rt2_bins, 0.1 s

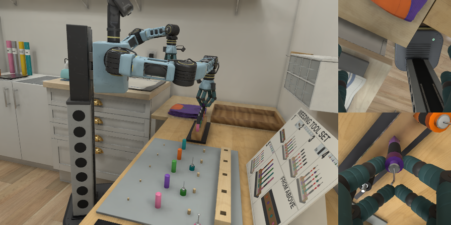R 531 -93 147, 0 0 -100, 95 32 0, 14, tips 18 -15 130, 19 15 131, -19 7 128, -19 -7 128. L 393 225 299, 0 0 -100, 0 -100 0, 112, tips 19 66 131, 19 -66 131, -19 -66 131, -19 66 131. Base. Camera 66 -1250 466, 22 93 -29, 98 -21 6

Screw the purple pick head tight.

0 125 128 128 128 128 86 255 128 128 128 128 128 128 128 128 128 128 128 128 128 128 128 128 128 128 0 128 128 128 128 128 128 128 128 128 128 128 128 128 128 128
